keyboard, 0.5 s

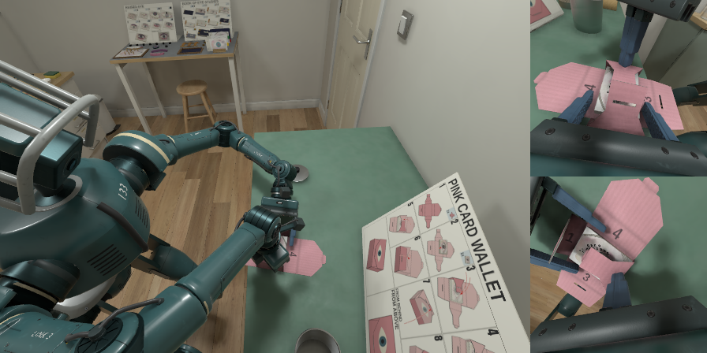R -23 635 327, 3 99 13, 62 8 -78, 0. L -7 664 407, -18 54 -82, -98 0 21, 86. Base. Camera 680, -4 70 71, 100 6 0

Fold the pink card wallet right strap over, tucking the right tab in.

R> a2 f4 s8 k1 e2 j1
